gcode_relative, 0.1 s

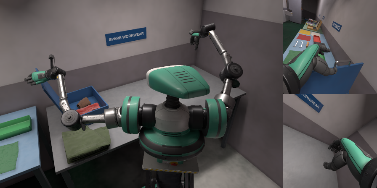R 674 -170 536, 25 4 -97, 92 30 25, 52, tips 15 13 124, 21 80 125, 4 81 125, -13 81 122, -27 83 109. L 297 867 459, 62 60 -51, 62 -77 -15, 77, tips 19 -13 125, 22 -98 127, 4 -112 123, -13 -99 118, -26 -85 104. Base. Camera -696 46 1003, 83 12 -55, 11 -99 -4

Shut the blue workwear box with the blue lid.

T1 G91 G1 X0.0 Y0.0 Z0.0 A0.0 B0.0 C0.0 S52.3
T2 G91 G1 X2.3 Y1.6 Z-1.6 A0.1 B-0.3 C0.0 S79.5
T2 M100 (middle) 0.0 -1.8 0.2
T2 M100 (ring) 0.0 -1.4 0.3
T2 M100 (little) 0.1 -1.5 -0.2
